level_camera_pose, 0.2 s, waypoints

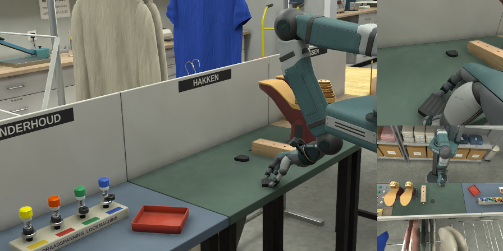R 230 625 1517, -64 76 -10, -15 0 99, 26, tips 15 16 124, 15 72 126, 7 43 71. Base. Camera 1440, -1 28 96, 100 4 0
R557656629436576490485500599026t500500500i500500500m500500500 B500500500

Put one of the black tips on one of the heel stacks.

R557656629460590485465500594012t500506500i500495499m500500497
